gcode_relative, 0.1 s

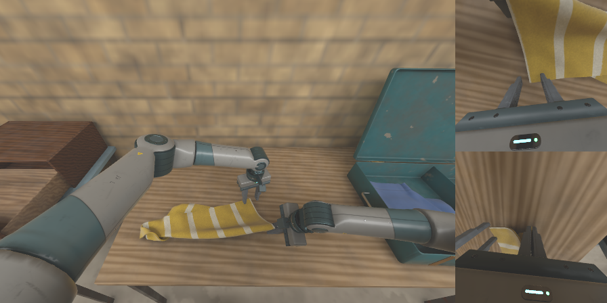R 438 -172 32, 25 31 -92, -97 0 -26, 3. L 582 -107 31, 0 0 -100, -31 95 0, 50. Base. Head 0 42. Camera 139 -2 725, 74 0 -67, 0 -100 0

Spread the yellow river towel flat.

T1 G91 G1 X0.0 Y0.0 Z0.0 A0.0 B0.0 C0.0 S0.0
T2 G91 G1 X0.6 Y0.2 Z-2.8
